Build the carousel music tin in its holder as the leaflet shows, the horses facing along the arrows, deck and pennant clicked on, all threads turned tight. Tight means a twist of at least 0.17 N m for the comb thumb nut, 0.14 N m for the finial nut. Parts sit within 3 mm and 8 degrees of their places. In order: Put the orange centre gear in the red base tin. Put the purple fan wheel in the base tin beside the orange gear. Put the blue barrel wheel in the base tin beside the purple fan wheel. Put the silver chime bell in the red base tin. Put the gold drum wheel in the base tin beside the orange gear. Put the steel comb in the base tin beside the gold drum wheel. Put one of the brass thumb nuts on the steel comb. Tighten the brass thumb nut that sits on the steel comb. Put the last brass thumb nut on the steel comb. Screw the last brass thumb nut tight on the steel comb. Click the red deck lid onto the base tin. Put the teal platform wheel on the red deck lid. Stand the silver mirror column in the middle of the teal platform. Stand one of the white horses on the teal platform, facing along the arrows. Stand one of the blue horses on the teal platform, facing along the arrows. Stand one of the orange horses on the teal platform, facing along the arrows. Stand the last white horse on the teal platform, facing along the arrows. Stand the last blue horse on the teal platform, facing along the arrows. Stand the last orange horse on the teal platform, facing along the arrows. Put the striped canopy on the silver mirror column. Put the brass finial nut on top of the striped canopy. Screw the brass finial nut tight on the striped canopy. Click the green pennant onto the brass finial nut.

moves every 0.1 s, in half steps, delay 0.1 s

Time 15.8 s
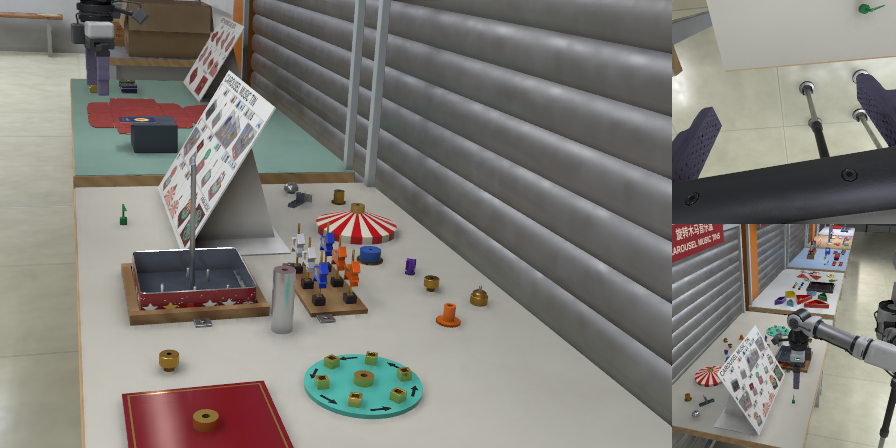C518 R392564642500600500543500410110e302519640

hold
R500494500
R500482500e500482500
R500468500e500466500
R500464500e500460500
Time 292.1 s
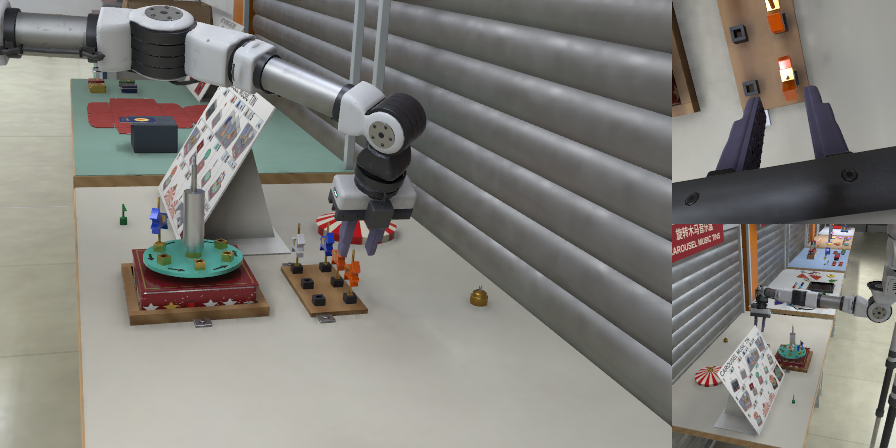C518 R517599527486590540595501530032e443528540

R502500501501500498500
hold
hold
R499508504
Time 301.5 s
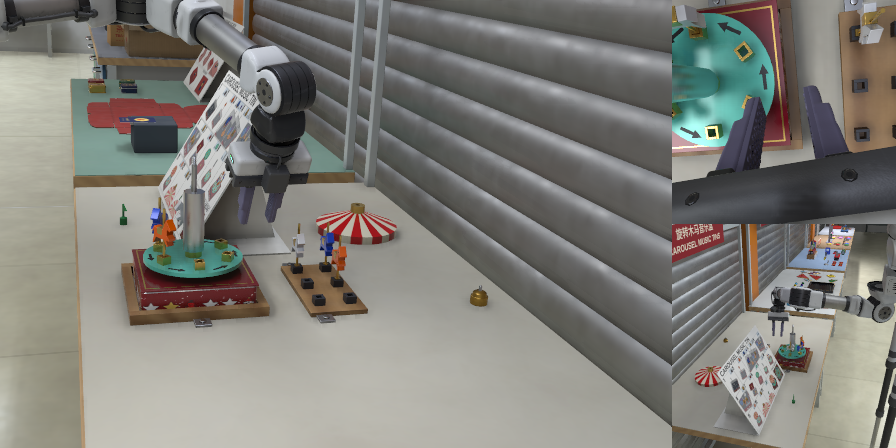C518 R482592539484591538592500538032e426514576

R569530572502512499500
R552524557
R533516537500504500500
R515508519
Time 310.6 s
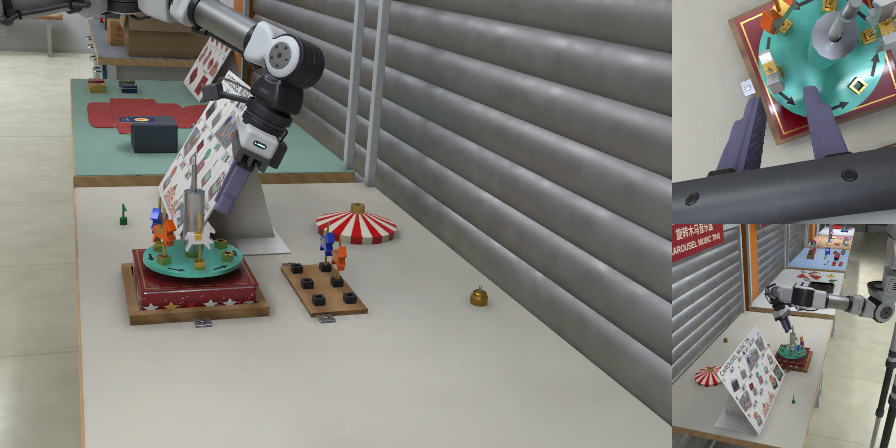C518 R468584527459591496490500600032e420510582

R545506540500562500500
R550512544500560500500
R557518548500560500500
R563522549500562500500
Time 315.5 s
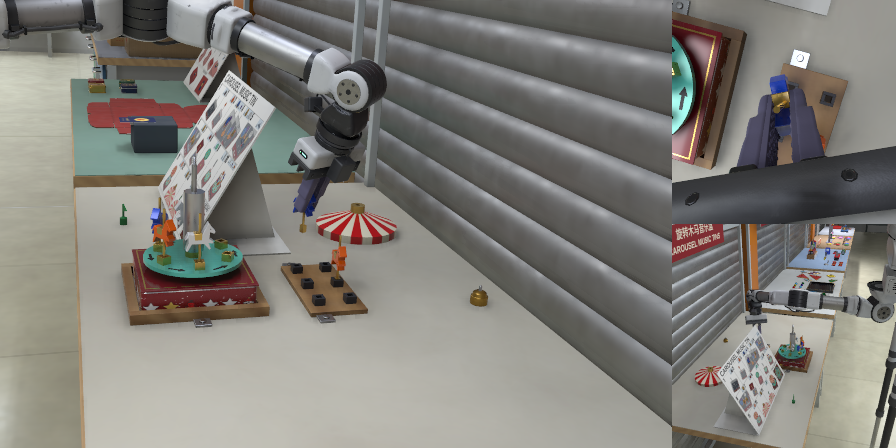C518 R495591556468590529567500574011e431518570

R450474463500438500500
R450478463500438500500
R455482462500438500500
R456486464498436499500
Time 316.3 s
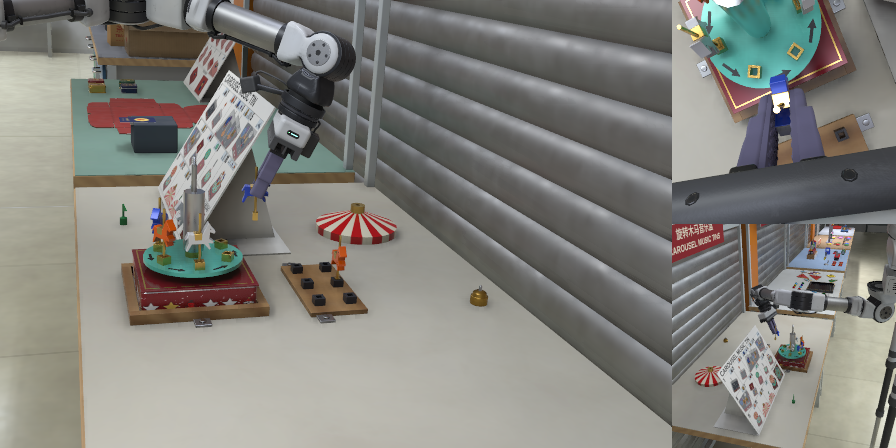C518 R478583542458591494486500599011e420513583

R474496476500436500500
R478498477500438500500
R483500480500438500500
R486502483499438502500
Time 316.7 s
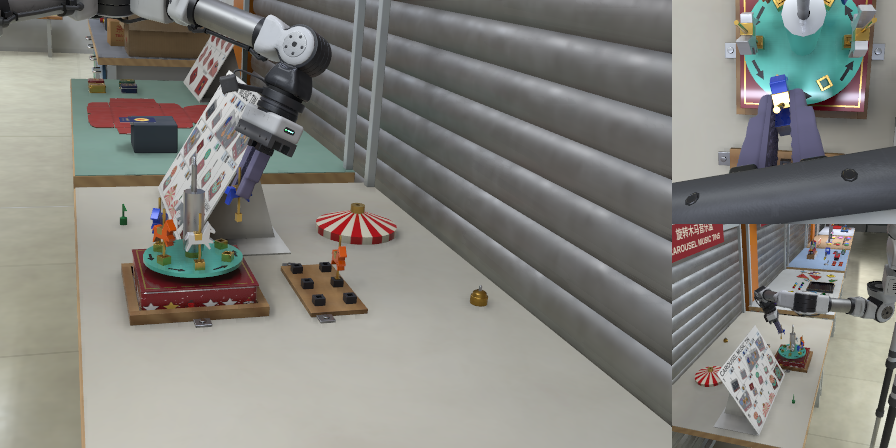C518 R472582537465591477445500583011e412512590

R489504487498436499500
R493506488498436499500
R496510491500438500500
R498516493500444500500
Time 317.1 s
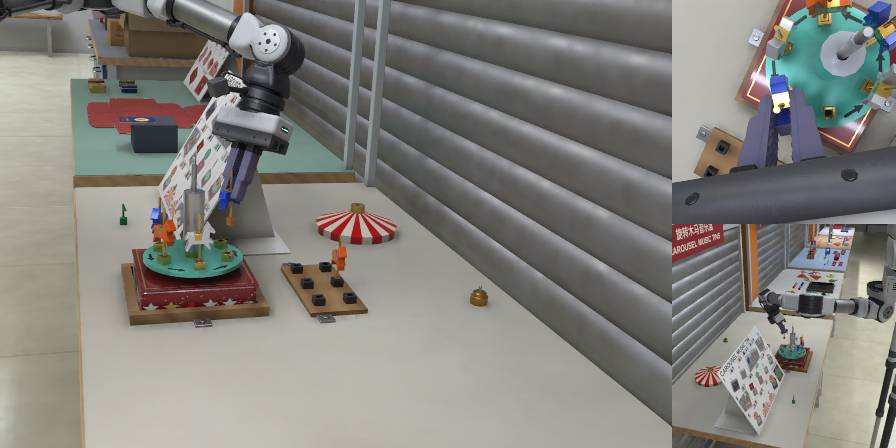C518 R470583534478591464415500552011e403509596

R499524496500458500500
R501530498500472500500
R501528498500486500500
R500524500500494500500
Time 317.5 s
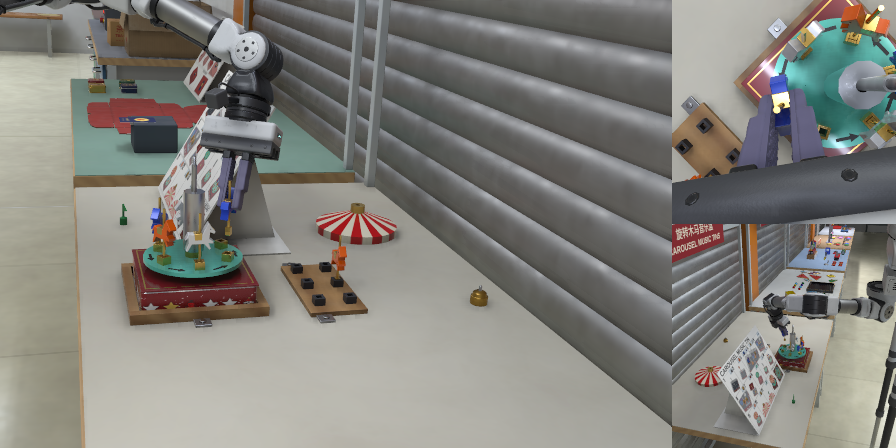C518 R470587533490591459403500524011e398508599

R500512500
hold
hold
R500502500
R500506500
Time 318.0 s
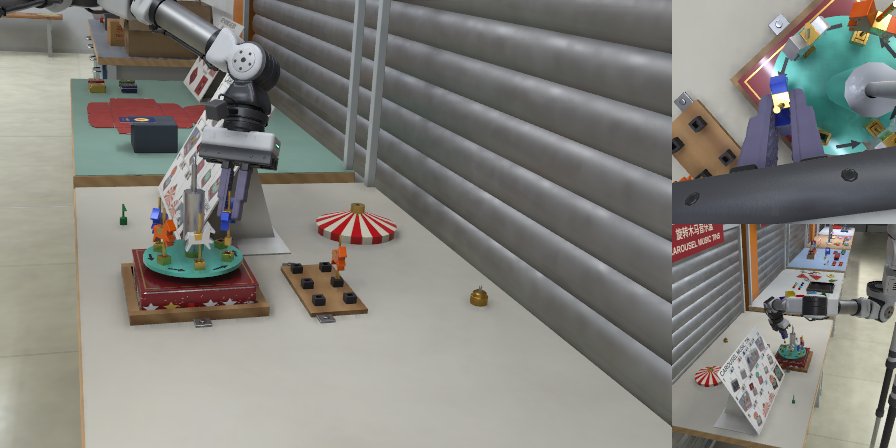C518 R470590533491591459402500521011e399509599

R500512500
R500518500
R500522500
R500520500
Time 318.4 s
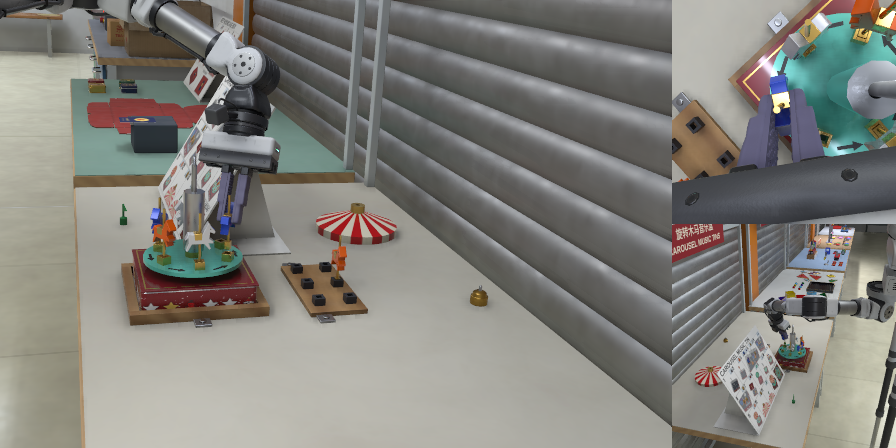C518 R470593533491591459402500521011e399510599

R500516500
R500510500
hold
R500502500
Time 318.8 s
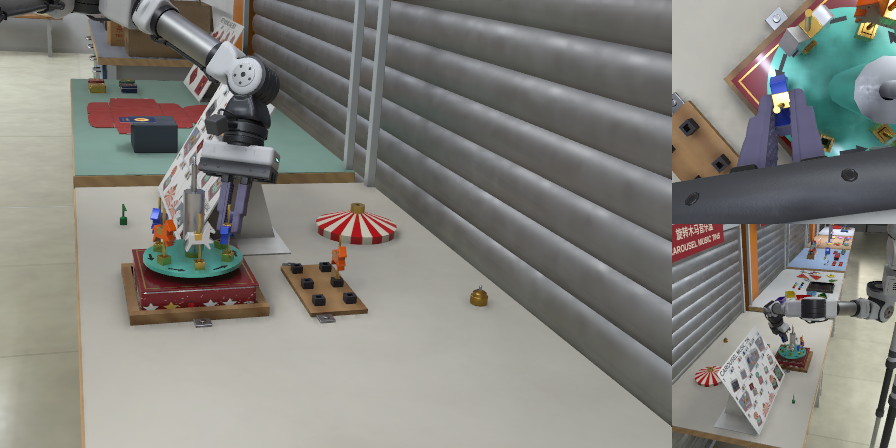C518 R470596533491591459402500521011e400512599

hold
hold
hold
R500500500500500500510
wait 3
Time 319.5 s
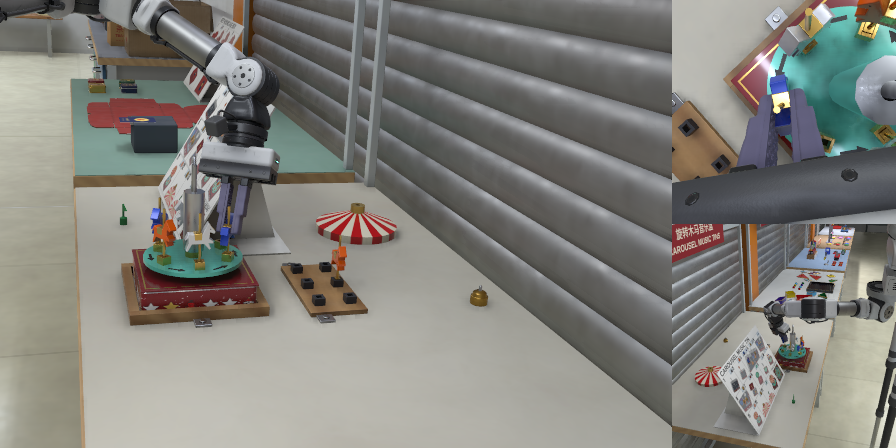C518 R470596533491591459402500521018e400512599

hold
hold
hold
hold
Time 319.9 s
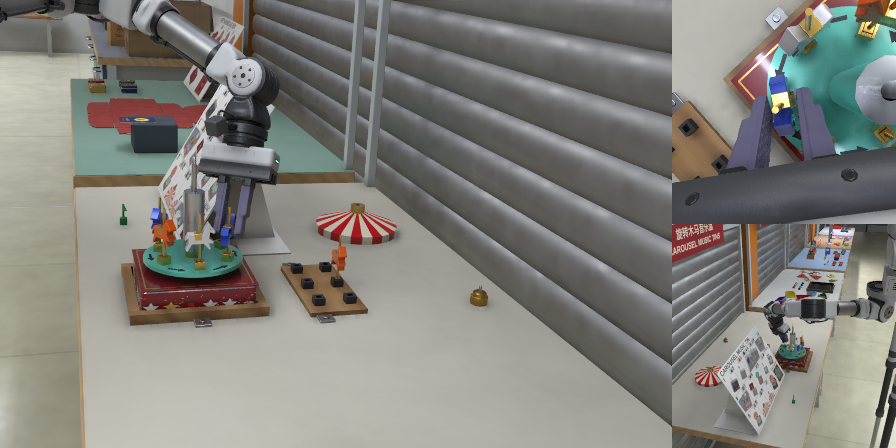C518 R470596533491591459402500521021e400512599

hold
hold
hold
hold
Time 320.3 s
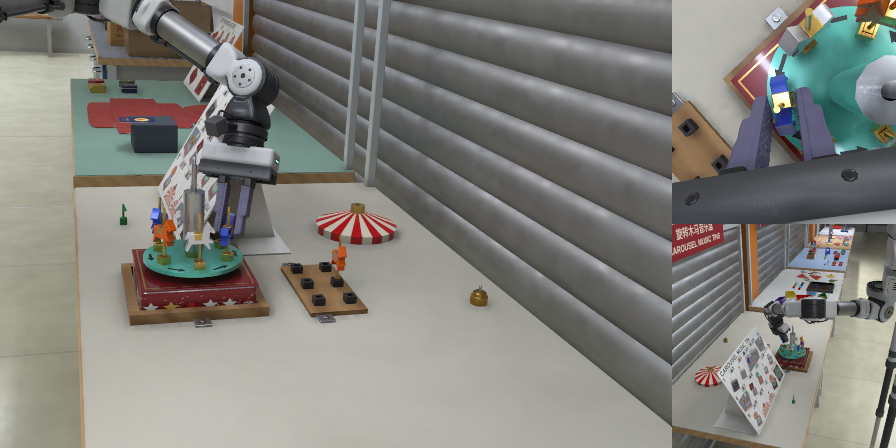C518 R470596533491591459402500521021e400512599

hold
R501492502
R502482507
R504468516
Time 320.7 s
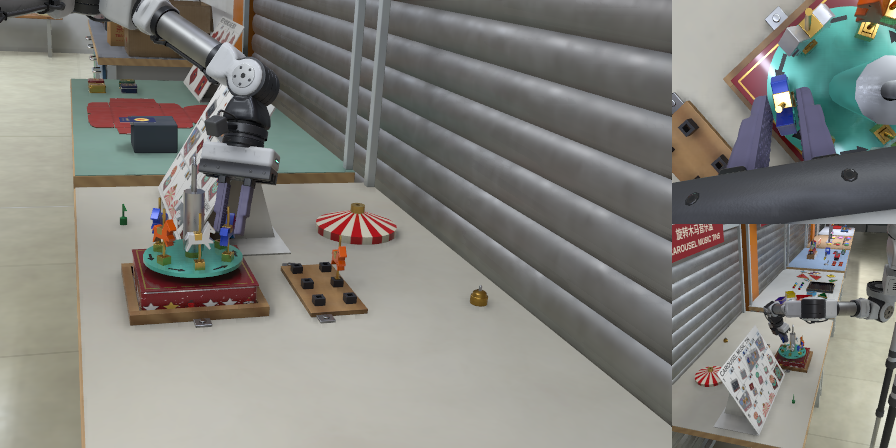C518 R470596533491591459402500521021e400512599

R503456520
R505438520
R503426518500500500511
R504416509
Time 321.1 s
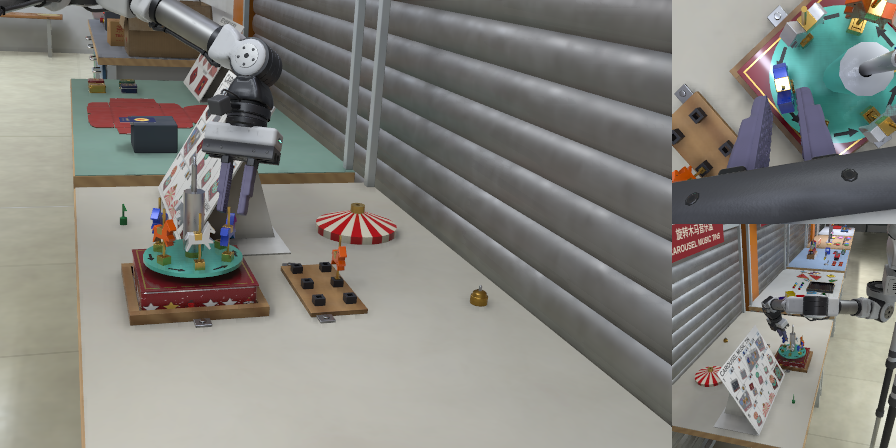C518 R471587537491591459402500521021e397508599

R501416504
R500432500
R498454499
R501476498
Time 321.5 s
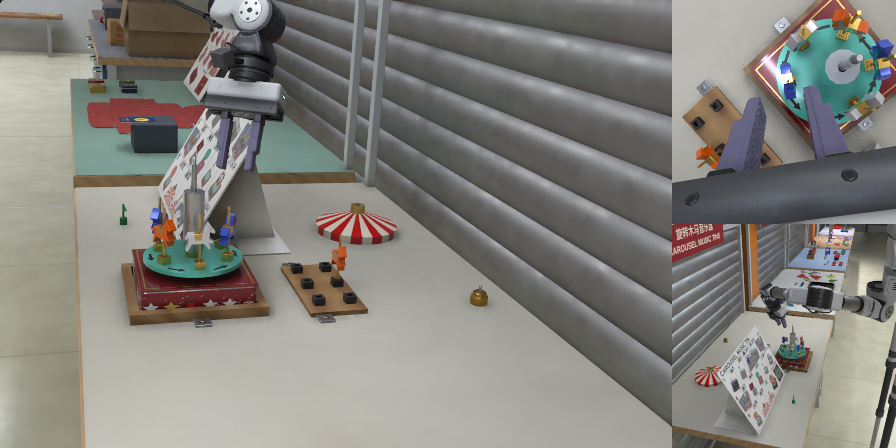C518 R471571538491591459402500521032e394500599

hold
R501500498
hold
hold
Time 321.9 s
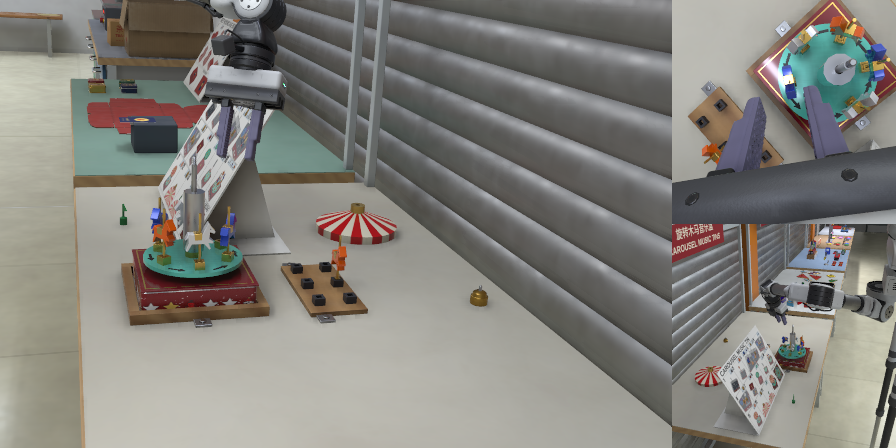C518 R471568538491591459402500521032e394499598

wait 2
B499498500
B498492500
B495483500
B492473500
B489466501
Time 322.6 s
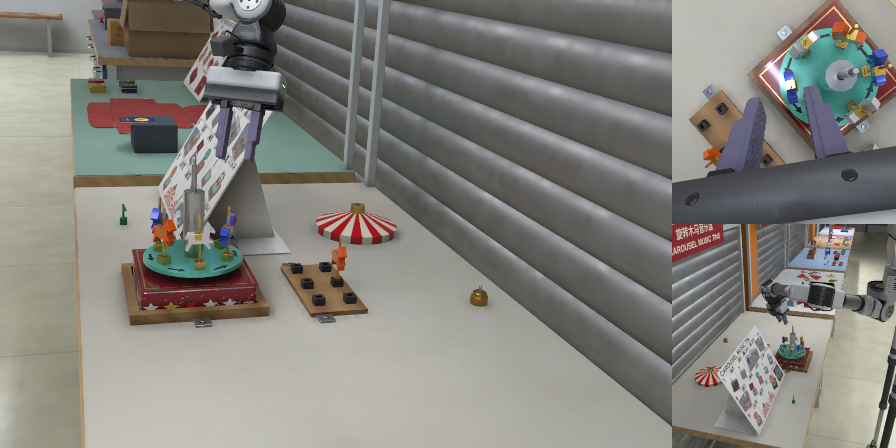C518 R471568535491590458402500521032e394499595

B487462501
B487461501
B488462500
B489466500
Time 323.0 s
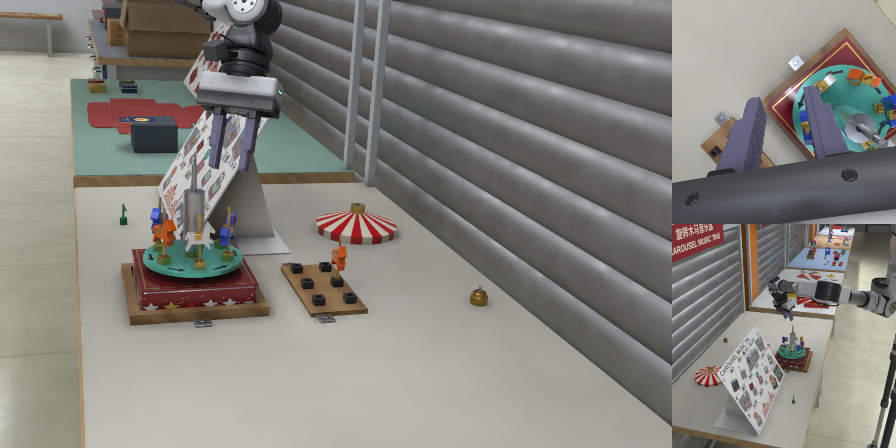C518 R470568520491591458402500521032e393499580

B491472500
B494481501
B497490501
hold
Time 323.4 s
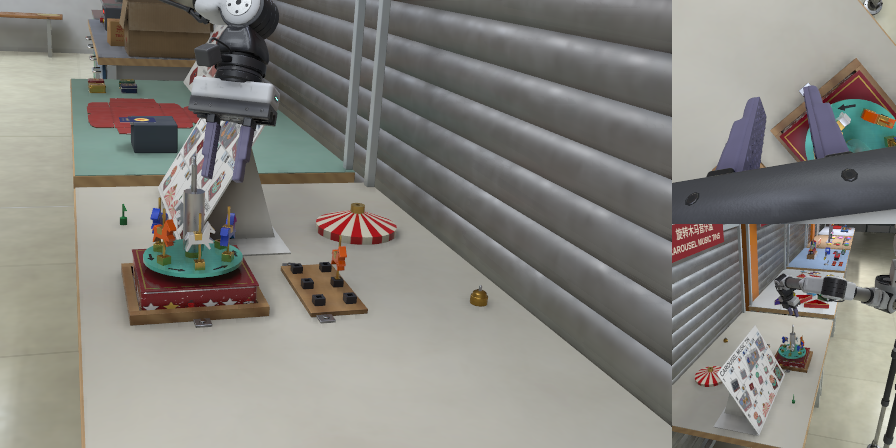C518 R470568507491591459402500521032e393499568

hold
hold
hold
hold
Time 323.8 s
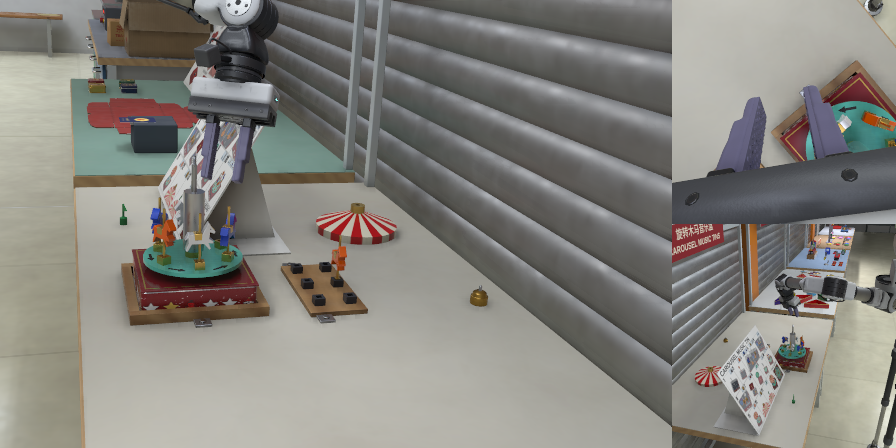C518 R470568507491591458402500521032e393499567

R509506511500496500500
R522514525500492500500
R540528547502488501500
R556538564502484501500
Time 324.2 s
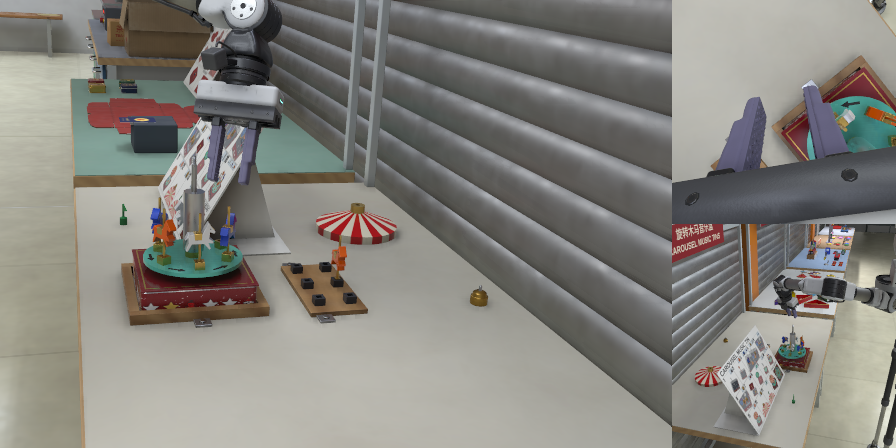C518 R473570510493591458402500517032e393500567

R567544578502482499500
R572548582502482499500
R573548584502482499500
R573548584500482500500
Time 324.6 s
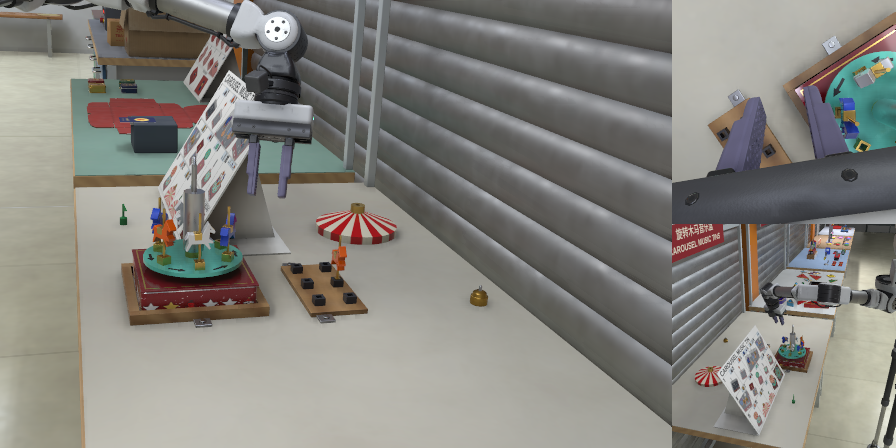C518 R486579525497591459400499506032e398507567

R573546584500478500500
R576544583501474498500
R575544578501468498500
R570540573498466499500
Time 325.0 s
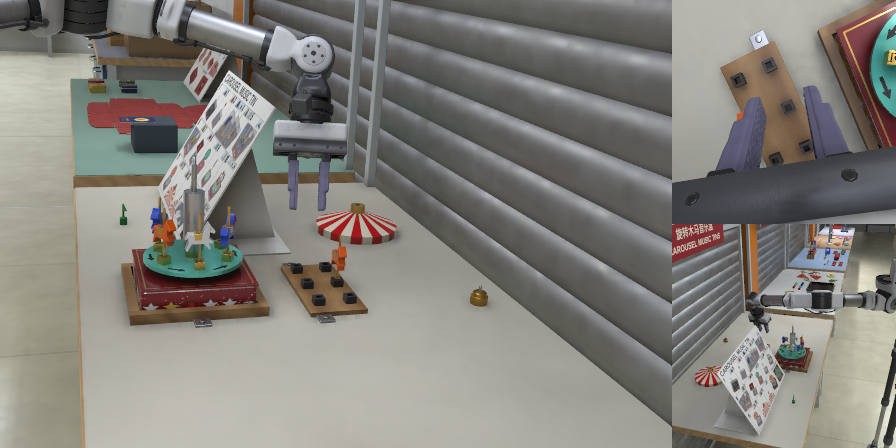C518 R500589542503591458401499490032e408517563

R556532556498470499500
R539520538501478498500
R520510518501486498500
R508502507
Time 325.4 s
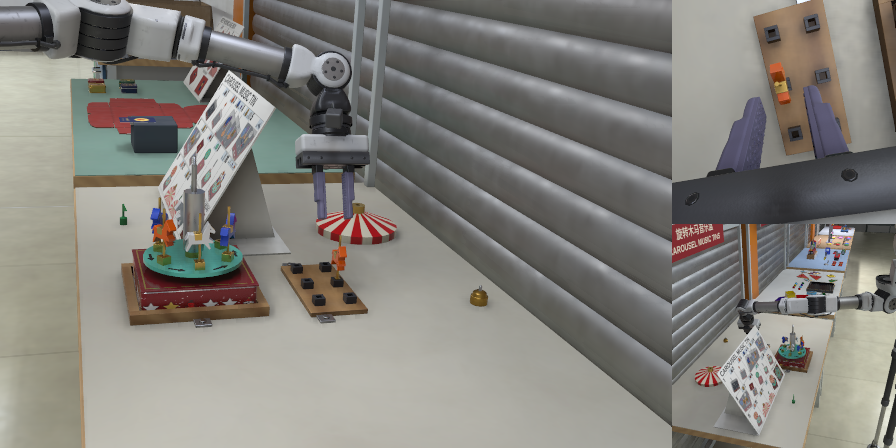C518 R510595552511590459404498472032e416525557

hold
hold
hold
hold
Re502478494
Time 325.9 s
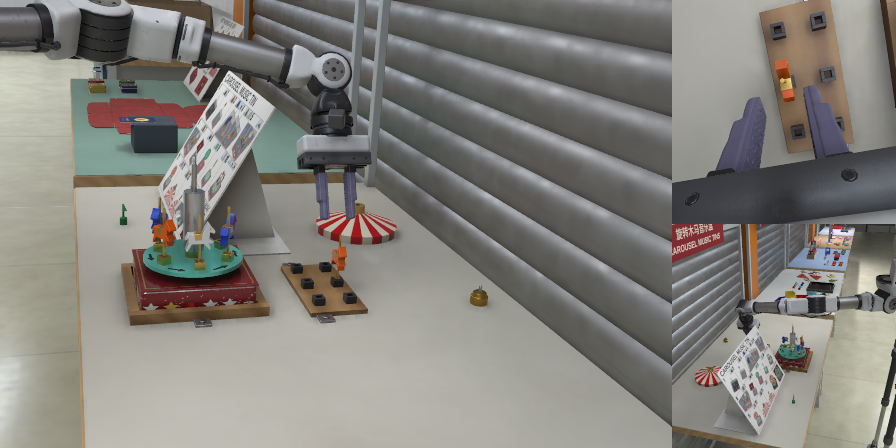C518 R511595552512590459405499470032e416526556

R500502500e507468490
R499500502e510466486
Re511470484
R499500502e511468482
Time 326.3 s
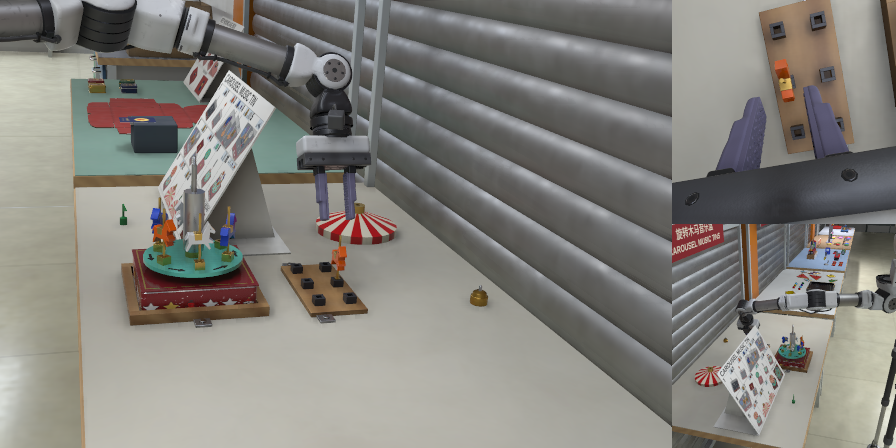C518 R511595552512590459405499470032e418521555

Re511472482
R498500501e513478485
hold
hold
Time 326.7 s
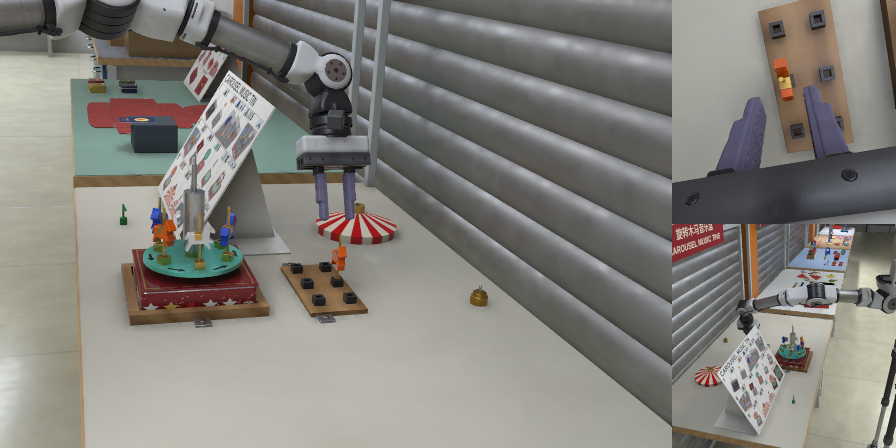C518 R510595552512590459404499471032e420515551

hold
R501510498
R502518499
R502524499502500501500e501524504
R502522499
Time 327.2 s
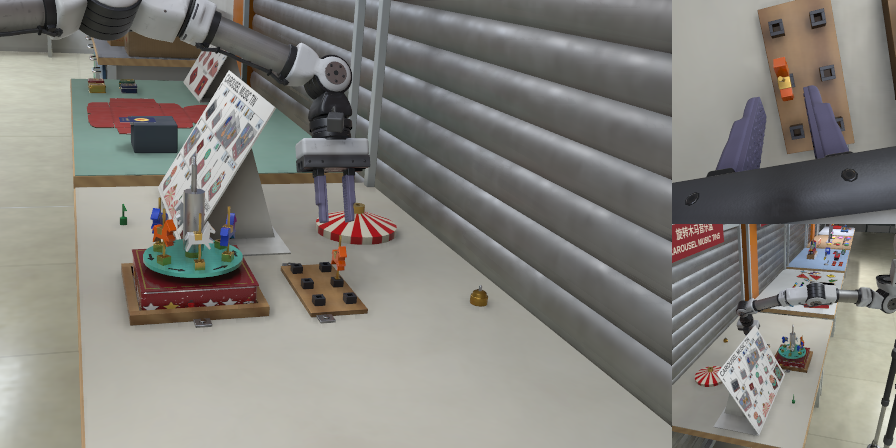C518 R511597552512590459404499471032e420516551

hold
R500504500
hold
hold
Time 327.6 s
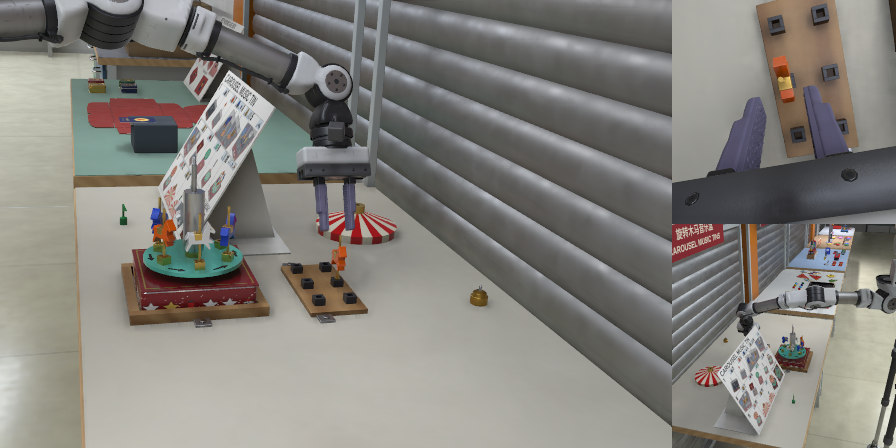C518 R511599552512591460404499471032e420519552

hold
R501508498
R502518494
R504534487e501530502
R505544483e501538502
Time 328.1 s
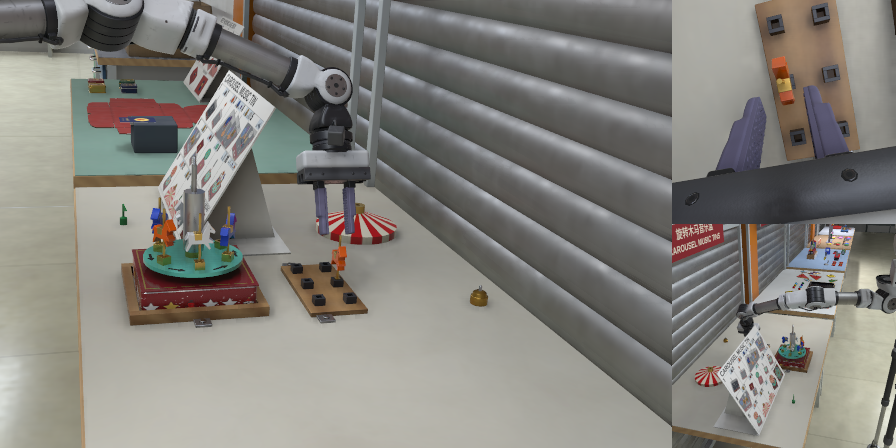C518 R511602551511591460404499471032e421520551

R506544481e499538502
R506536485
R503524488
R502514494
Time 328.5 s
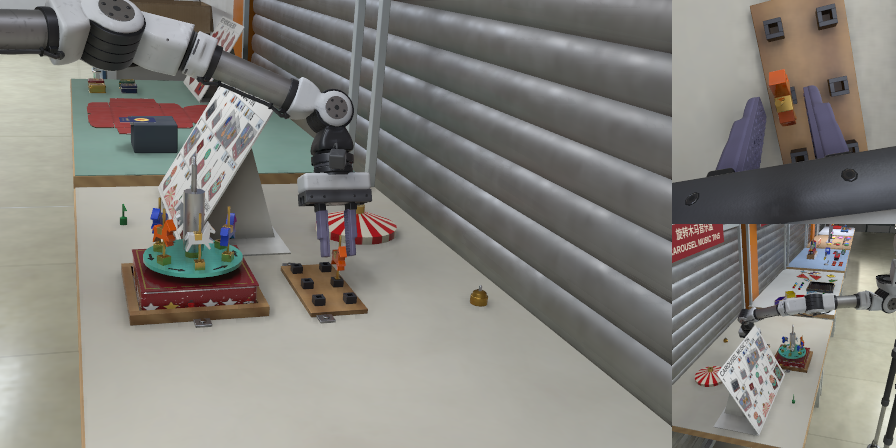C518 R512610548511591460405499470032e421528551

hold
hold
R501500498500500500468
hold
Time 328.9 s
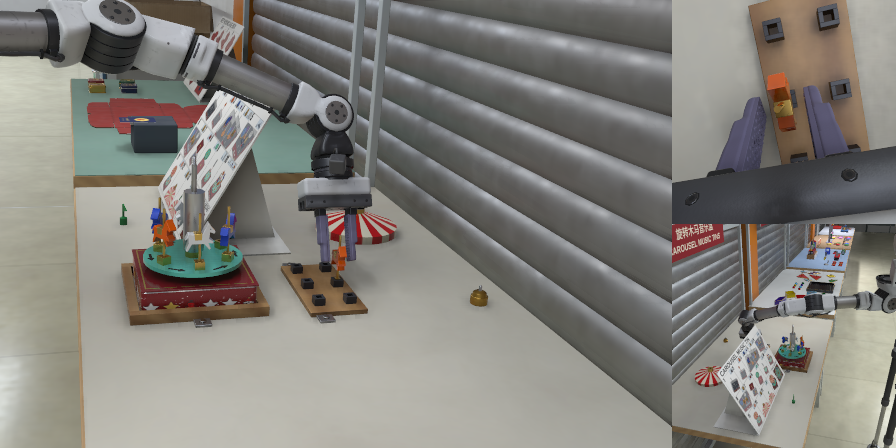C518 R512611547511591460405499470032e421528551

hold
hold
hold
hold
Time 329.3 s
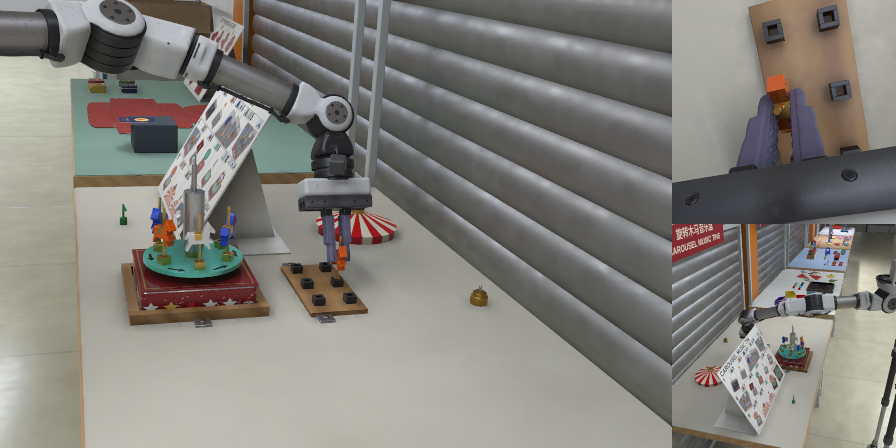C518 R512611547511591460405499470011e421528551

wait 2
R502494501
R500486500
R500470500500504500500
R496458499499508498500
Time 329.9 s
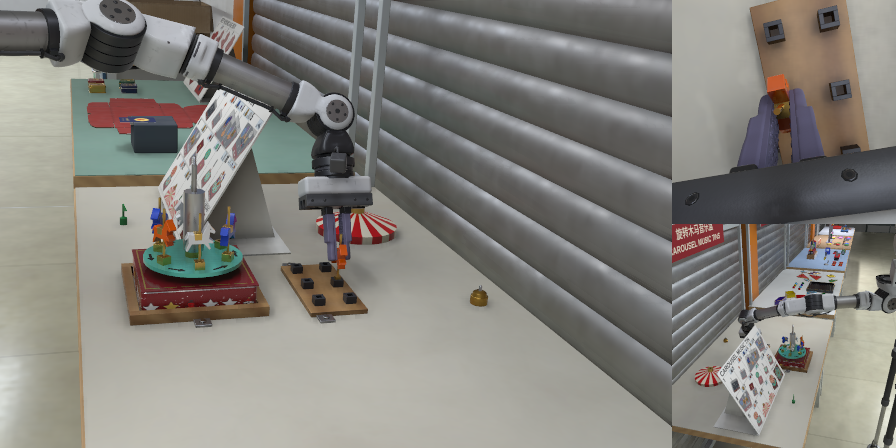C518 R512610547511591460404499470011e421527551

R490444493498520499500
R481436486500532500500
R473430478500548500500
R466428473500558500500
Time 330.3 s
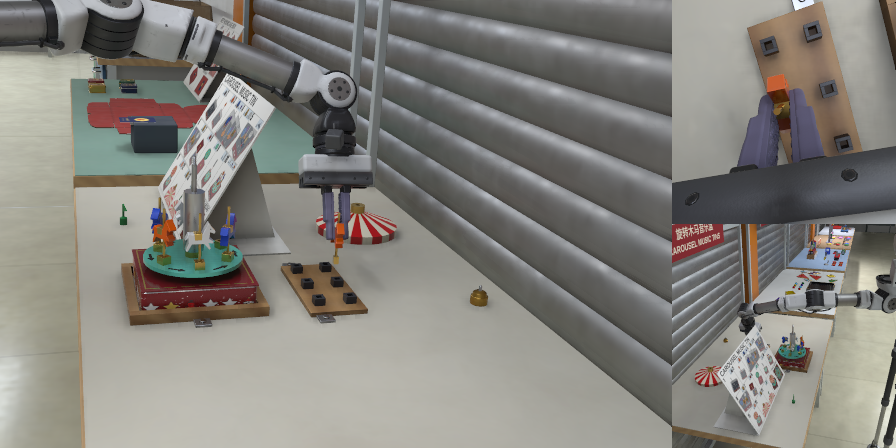C518 R510600546507591458402499483011e421522552

R460432472500562500500
R457438471502562501500
R455440470502564501500
R455442470499564502500
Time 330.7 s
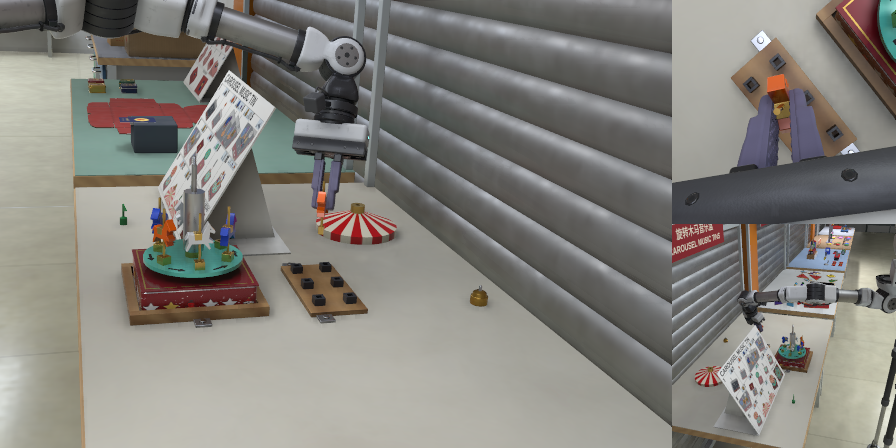C518 R503586541490591459403500524011e420514551

R455442470499562502500
R453442469499562502500
R452442471499560502500
R456446473499554502500
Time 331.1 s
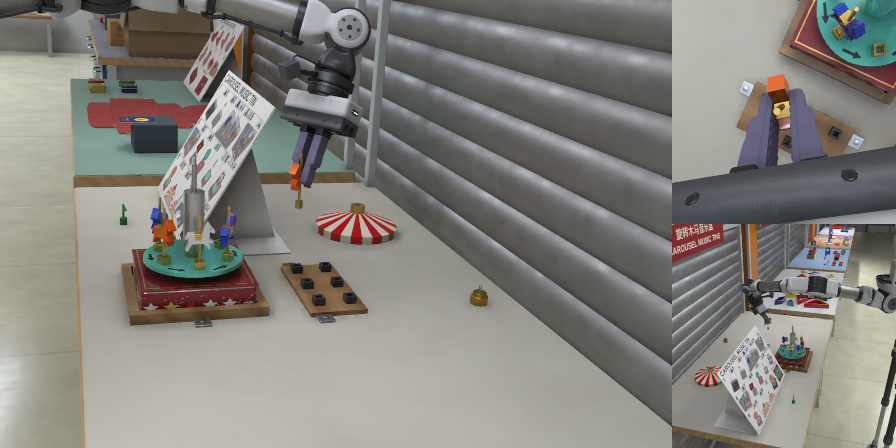C518 R494574535473591468422500563011e419506549

R466458480499542502500
R477472485498528501500e494474492
R488486492498514501500
hold
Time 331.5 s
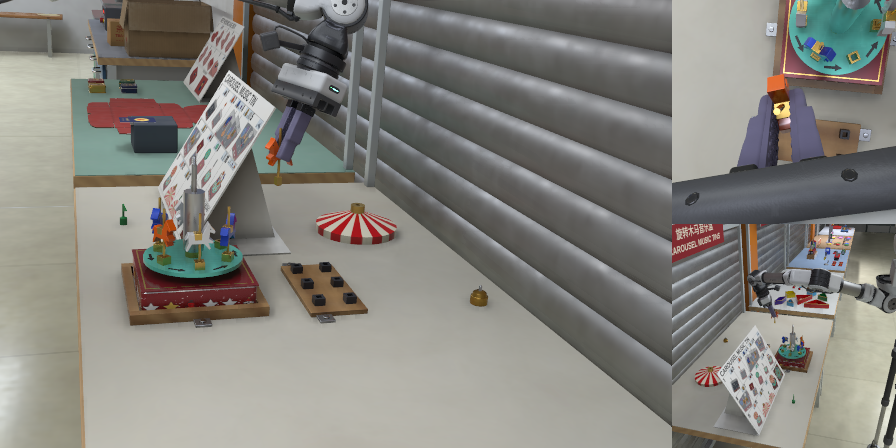C518 R487565530464590477445500583011e417499548

hold
hold
B500501500
B502505500
B504513500
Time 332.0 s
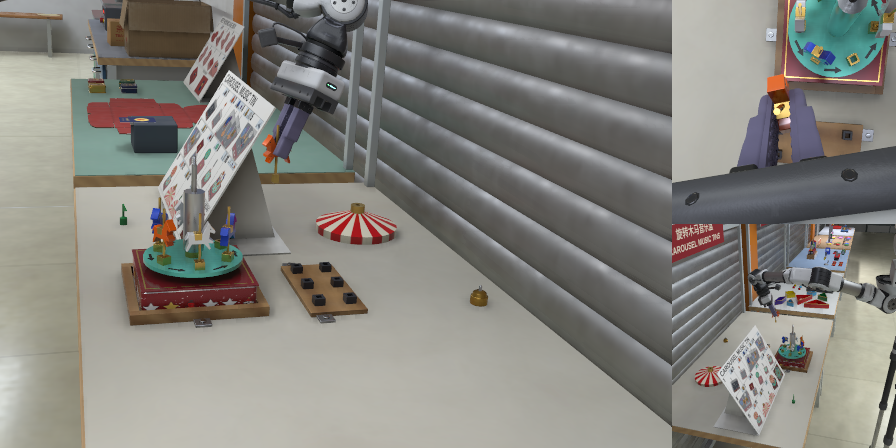C518 R486564530463590477447500585011e417498548

B507522500
B510530500
B512536500
B513539500
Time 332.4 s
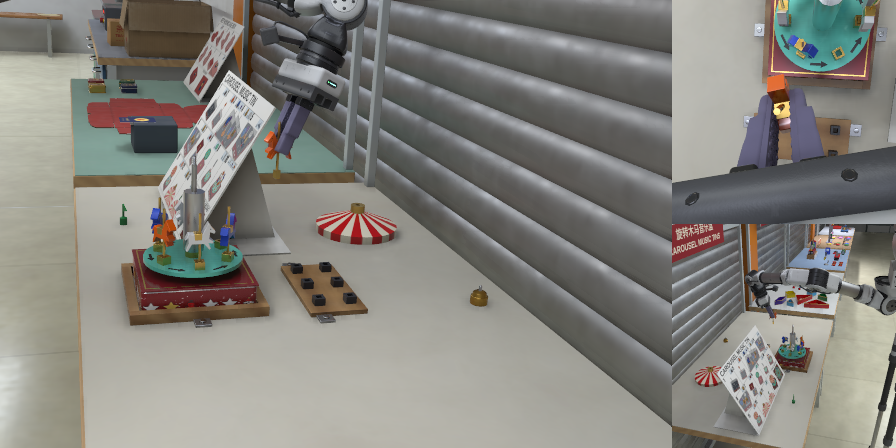C518 R486564538463590477447500585011e418498556

B512539500
B512537500
B510532500
B508524500
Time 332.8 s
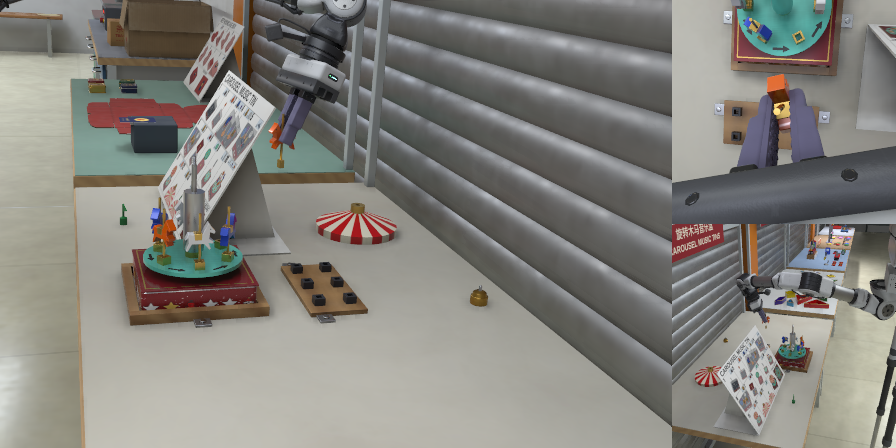C518 R487565554463590477446500584011e418498572

B505515500
hold
hold
hold
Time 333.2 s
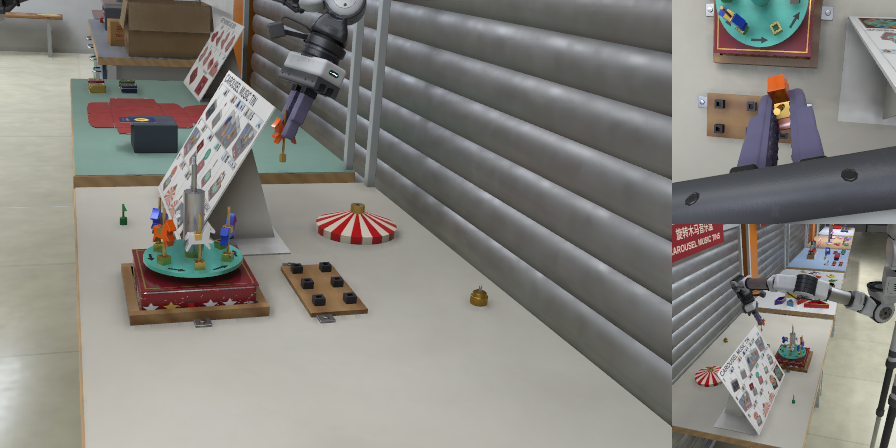C518 R487565562463590477446500584011e418498580

R500500500
hold
hold
hold
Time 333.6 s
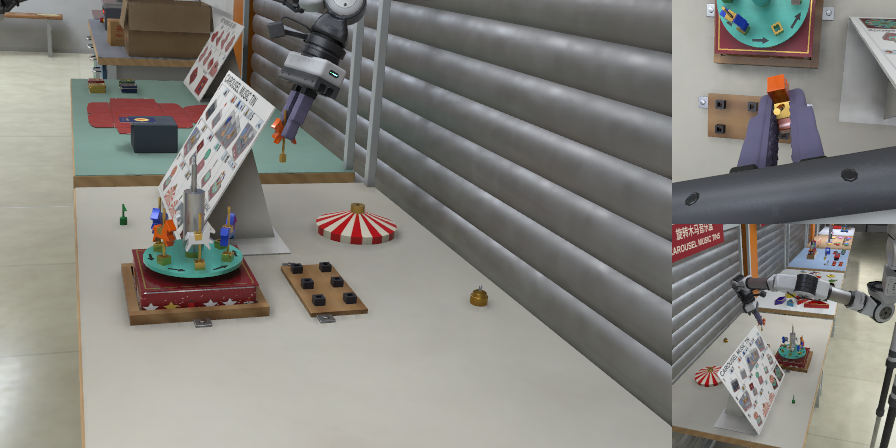C518 R487565562463590477447500584011e418498579

R498500499
R493504496500508500500
R484508489500516500500
R471516479500530500500
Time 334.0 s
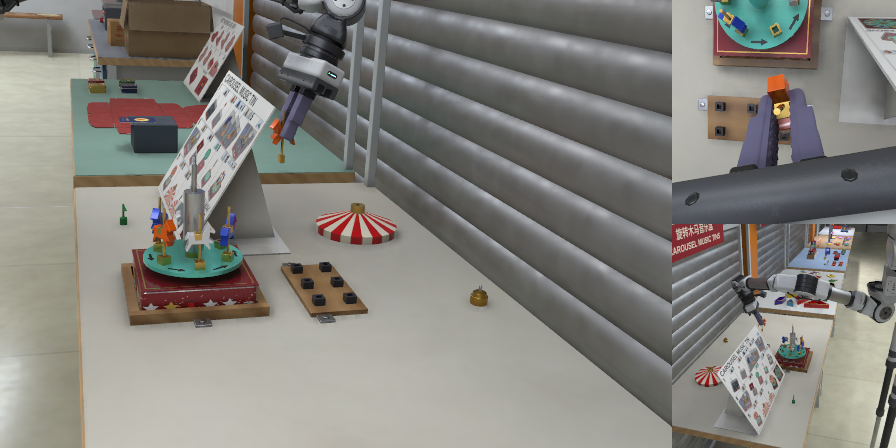C518 R486565561463590478449500586011e418498580

R460522472500542500500
R453528468501554498500
R451532467501558498500e488498511
R455532470500558500500e489510516
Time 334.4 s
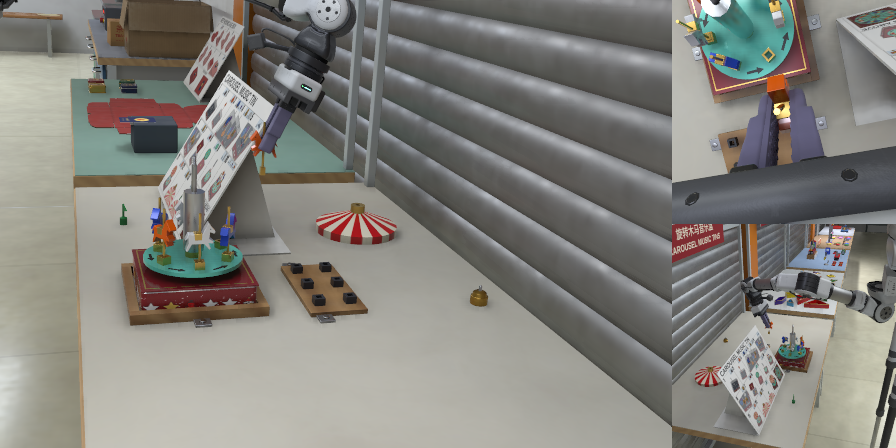C518 R478570556459591491478500597011e416496581

R458532471500558500500
R464532475500558500500
R467532476500560500500
R473532479500560500500
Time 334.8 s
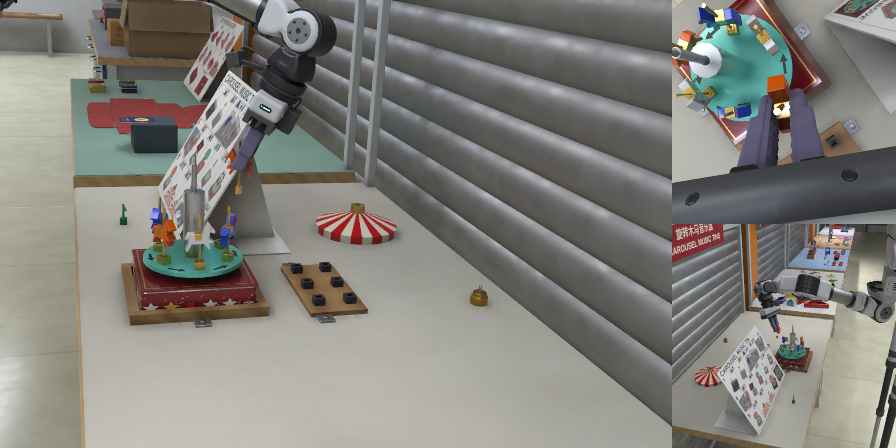C518 R470576550459591508518500598011e415497583

R478532483499558502500
R483534487499554502500
R488538490499550502500
R492540493500538500500
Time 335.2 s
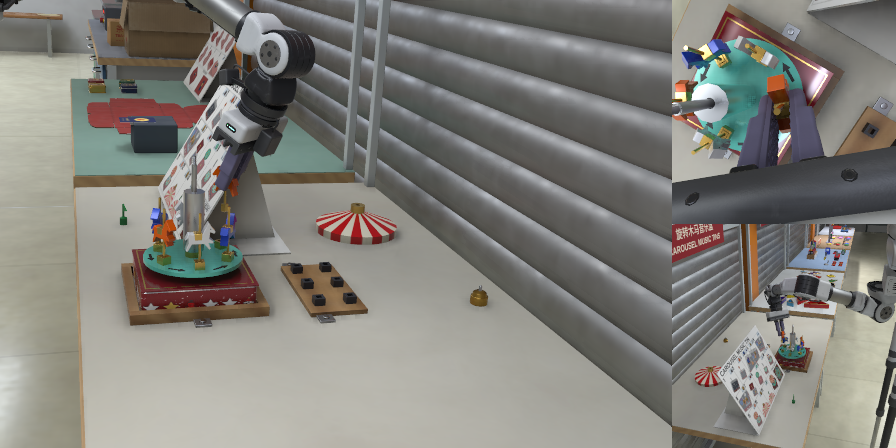C518 R466583547464590523555500584011e416498582

R495538496502524501500
R498530499
R500522500500504500500
hold
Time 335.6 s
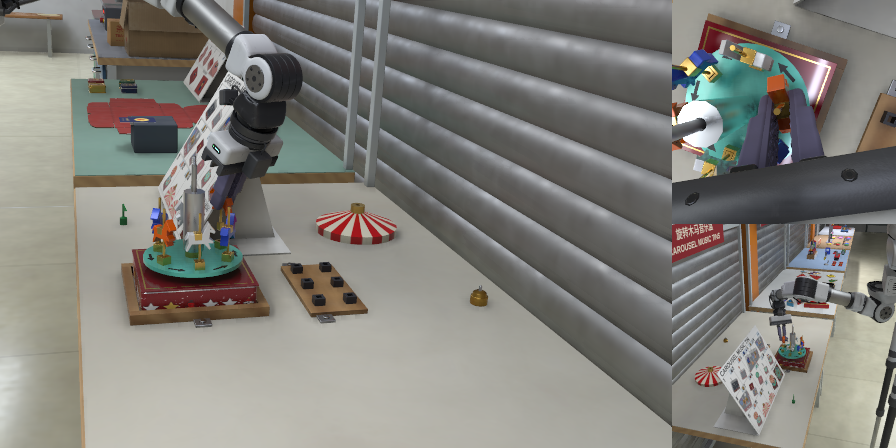C518 R465590546468590529567500574011e418501581

R500504500
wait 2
R500502500
R500506500
R502512501
